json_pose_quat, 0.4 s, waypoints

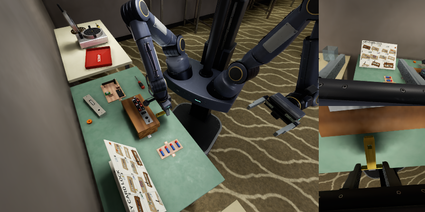R 326 -63 63, -19 8 -98, -40 -92 0, 43. L 326 354 325, 88 -46 -7, -46 -89 6, 110. Base. Camera 805 263 783, -51 -40 -76, -60 80 -1
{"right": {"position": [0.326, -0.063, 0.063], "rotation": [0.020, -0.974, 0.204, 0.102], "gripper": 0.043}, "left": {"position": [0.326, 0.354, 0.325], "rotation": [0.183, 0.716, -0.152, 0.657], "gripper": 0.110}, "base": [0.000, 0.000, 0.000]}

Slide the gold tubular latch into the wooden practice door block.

{"right": {"position": [0.332, -0.066, 0.063], "gripper": 0.034}, "left": {"rotation": [0.183, 0.715, -0.152, 0.657]}}
